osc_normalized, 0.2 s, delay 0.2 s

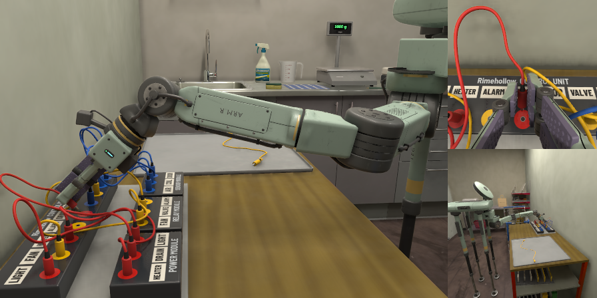R 988 197 87, 72 0 -70, 0 -100 0, 12. Base. Camera 768 894 357, -9 -96 -27, -100 9 0

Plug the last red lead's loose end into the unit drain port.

[-0.036, -0.007, -0.023, 0.000, 0.000, 0.000, 0.81, 0.000, 0.000, 0.000]
